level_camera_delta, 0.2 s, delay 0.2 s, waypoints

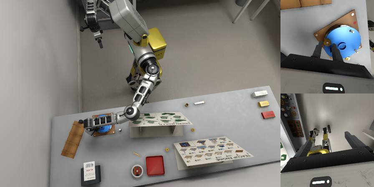R -292 999 808, 0 100 0, -40 0 92, 110. L -309 1248 199, 0 100 1, 55 -1 84, 31. Base. Camera 1329, 1 93 36, 100 -2 0

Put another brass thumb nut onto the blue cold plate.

R500500501500500500500 L500452500500499500508 B500500500
